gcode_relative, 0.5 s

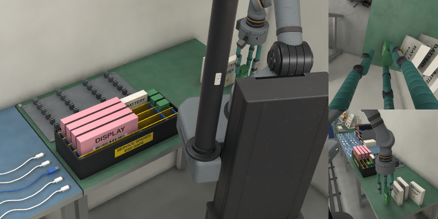R 501 -157 116, 1 -1 -100, 6 100 -1, 47. Base. Camera -936 491 1187, 75 -18 -64, -19 -98 6

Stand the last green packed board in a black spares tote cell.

G91 G1 X-39.0 Y69.6 Z85.2 A0.0 B0.0 C0.0 S34.4
